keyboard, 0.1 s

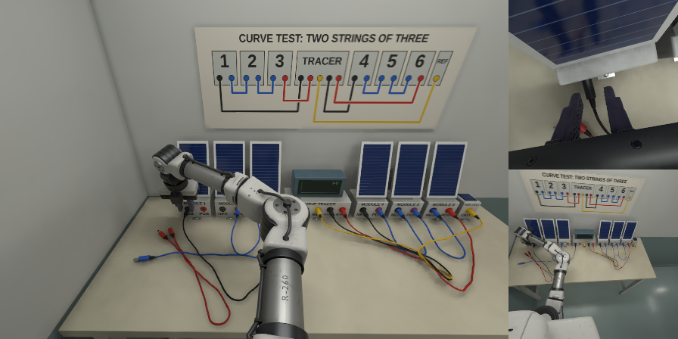R -234 498 602, 0 97 26, 100 1 -3, 29. Base. Head 0 30. Camera 567, 0 50 87, 100 0 0

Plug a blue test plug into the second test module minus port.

> d20 r4 s12 e6
